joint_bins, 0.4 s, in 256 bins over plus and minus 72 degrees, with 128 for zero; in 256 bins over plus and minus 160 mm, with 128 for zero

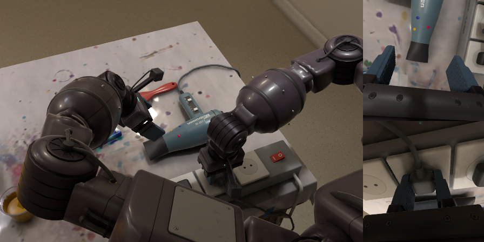R joints 114 20 -84 100 78 -83 -75, 530 165 72, 7 1 -100, 0 100 1, 33. L joints -52 135 65 92 145 -51 -80, 694 278 146, 0 -56 -83, -100 0 0, 84. Torso joints 110. Camera 46 494 936, 59 -28 -76, -40 -92 3

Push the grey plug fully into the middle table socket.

129 128 129 128 129 127 128 62 128 128 128 128 128 128 128 229 128
